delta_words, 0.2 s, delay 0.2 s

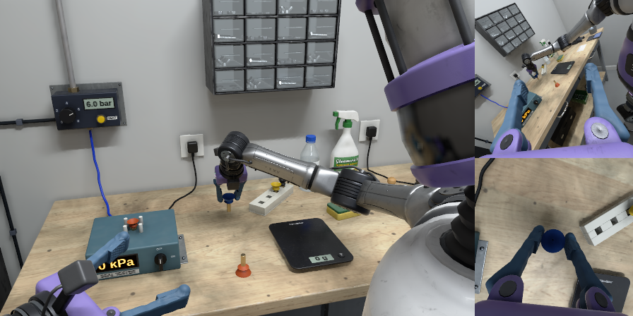R -34 519 1033, -9 88 46, 98 0 20, 35. L -117 302 398, 60 7 80, 75 28 -59, 100. Camera 608, -1 36 93, 100 2 0

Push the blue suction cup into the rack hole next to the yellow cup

R right 39 up 38 away 31 cw 9 close 10 L right 0
